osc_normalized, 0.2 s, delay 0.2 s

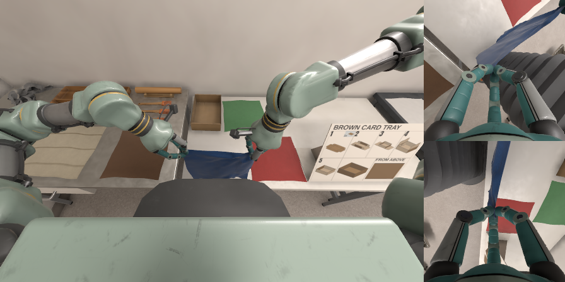R 319 -139 1078, 0 7 -100, 92 -38 -3, 1, tips 0 -9 146, 6 5 147, -8 2 147. L 322 97 1078, -1 -50 -87, -8 -87 49, 0, tips 0 6 148, 8 -5 149, -5 -3 149. Base. Head 0 57. Camera 96 0 1494, 54 0 -84, 0 -100 0

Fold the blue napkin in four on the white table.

[0.050, -0.003, -0.062, 0.000, 0.000, 0.000, 0.93, 0.000, 0.000, 0.000, 0.000, 0.000, 0.000, 0.000, 0.000, 0.000, 0.055, -0.006, -0.063, 0.000, 0.000, 0.000, 0.79, 0.000, 0.000, 0.000, 0.000, 0.000, 0.000, 0.000, 0.000, 0.000, 0.000, 0.000, 0.000, 0.000, 0.000]
